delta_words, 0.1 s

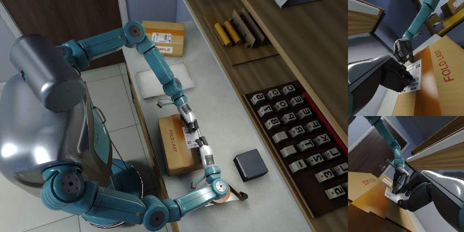R 152 1016 424, -20 67 72, -6 -74 67, 21, tips 15 29 124, 21 64 126, 4 64 125. L 122 1033 509, 23 93 -29, -58 37 73, 0, tips 14 -47 120, 24 -52 126, 3 -48 123. Base. Camera 1161, 4 87 49, 100 -4 0

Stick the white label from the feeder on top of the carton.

R right 3 up 4 near 6 tipaway 0 open 5t500495500i500505500m500505500 L down 9 away 6 tipaway 1 tipleft 1t498504501i500499500m500498502 B500500500
